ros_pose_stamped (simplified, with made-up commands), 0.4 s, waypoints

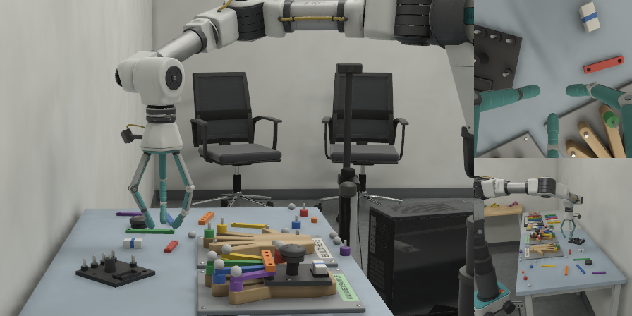R 553 -407 84, -1 0 -100, -100 5 1, 39, tips 0 -26 199, 22 13 200, -23 13 200. Base. Camera 1352 867 458, -60 -78 -16, -79 61 0
pose: {position: {x: 0.5526, y: -0.4075, z: 0.0835}, orientation: {x: 0.689, y: -0.725, z: -0.003, w: 0.004}}
gripper: {position: 0.0392}
thumb: {thumb_x: 0.0000, thumb_y: -0.0259, thumb_z: 0.1993}
index: {index_x: 0.0223, index_y: 0.0132, index_z: 0.1999}
middle: {middle_x: -0.0226, middle_y: 0.0130, middle_z: 0.1998}
base: {forward: 0.0000, left: 0.0000, turn_left: 0.000}

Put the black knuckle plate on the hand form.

pose: {position: {x: 0.6784, y: -0.3933, z: 0.0667}, orientation: {x: 0.824, y: -0.566, z: -0.001, w: 0.002}}
gripper: {position: 0.0405}
thumb: {thumb_x: 0.0000, thumb_y: -0.0260, thumb_z: 0.1992}
index: {index_x: 0.0224, index_y: 0.0134, index_z: 0.1998}
middle: {middle_x: -0.0226, middle_y: 0.0128, middle_z: 0.1999}
base: {forward: 0.0001, left: -0.0001, turn_left: 0.000}
